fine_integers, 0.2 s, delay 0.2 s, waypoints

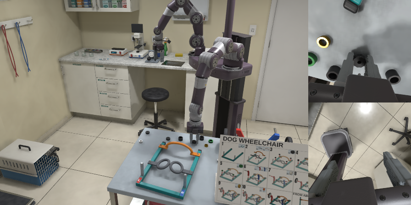R 279 -387 334, 0 0 -100, 0 -100 0, 94. L 432 314 18, 0 0 -100, 83 -56 0, 26. Base. Camera 1218 1304 898, -42 -79 -44, -88 47 -2
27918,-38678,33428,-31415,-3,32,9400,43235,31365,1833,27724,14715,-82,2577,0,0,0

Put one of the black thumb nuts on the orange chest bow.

27927,-38650,33436,-31416,-1,15,9400,43337,31652,4042,27811,14706,-84,33,-47,-15,1
